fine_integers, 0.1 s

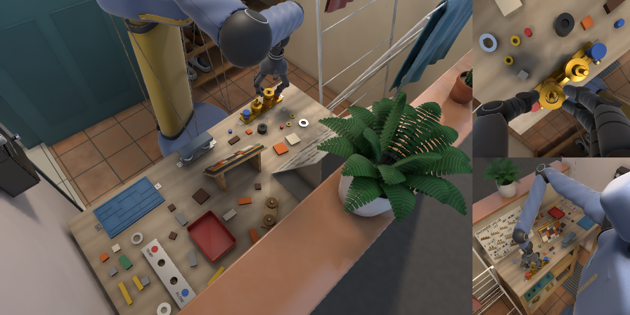R 519 -171 96, -3 -1 -100, -95 -31 3, 41, tips 0 -33 176, 15 31 178, -15 31 178. Base. Camera 722 -1112 1009, -19 51 -84, 93 36 1
51887,-17122,9571,25196,-18293,-315,4129,0,-3284,17603,1517,3055,17778,-1517,3134,17759,0,0,0

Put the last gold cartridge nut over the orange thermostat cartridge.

51848,-17051,9240,25256,-18337,-255,2637,0,-2110,17295,1517,2137,17573,-1517,2216,17551,0,3,0
